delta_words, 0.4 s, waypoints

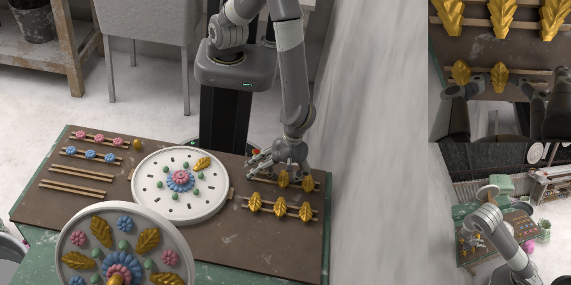R 281 1146 1002, 0 100 0, -98 0 21, 37, tips 0 -32 176, 30 115 165, 0 28 178, -30 118 163. Camera 1959, 3 70 71, 100 -4 0

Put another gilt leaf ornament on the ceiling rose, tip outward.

R up 11 tipaway 0 close 15t500511497i500491506m500485496r500487509
